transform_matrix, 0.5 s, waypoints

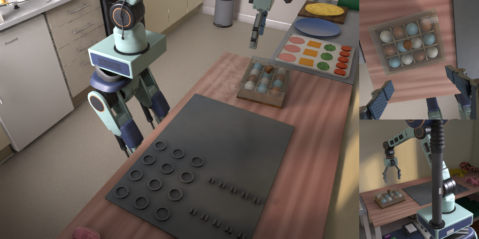R 500 163 224, -1 0 -100, 10 -100 0, 110. Base. Camera 729 -857 720, -36 65 -67, 88 48 0
matrix: 0.995 0.098 -0.006 0.500 0.098 -0.995 0.000 0.163 -0.006 -0.001 -1.000 0.224; gripper: 0.110
base: 0.000 0.000 0.000

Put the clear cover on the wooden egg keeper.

done
